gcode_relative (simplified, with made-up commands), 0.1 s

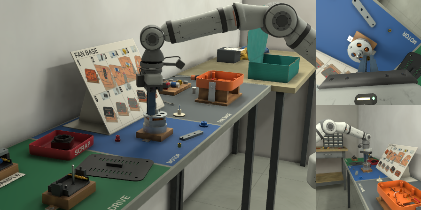R 553 477 91, 0 0 -100, -81 59 0, 9. Camera -414 1533 498, 64 -72 -26, -74 -67 2

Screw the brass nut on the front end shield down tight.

G91 G1 X0.1 Y0.1 Z-0.3 A0.0 B0.0 C-12.1 S0.0
